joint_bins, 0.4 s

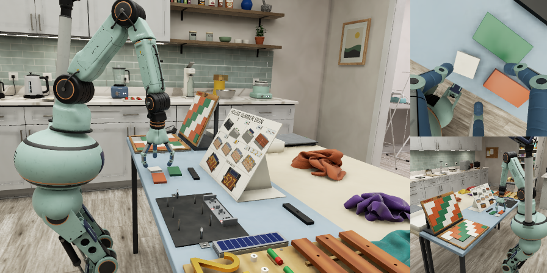R joints 37 28 132 34 23 28, 274 -179 857, 3 16 -99, -13 -98 -17, 92, tips 0 -54 147, 47 27 147, -47 26 147. Torso joints 290. Base. Camera -56 -1372 1232, 41 89 -21, 91 -41 3

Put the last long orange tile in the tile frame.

145 142 115 130 130 110 166 128 128 128 128 128 128 128 128 128 128 128 128 128
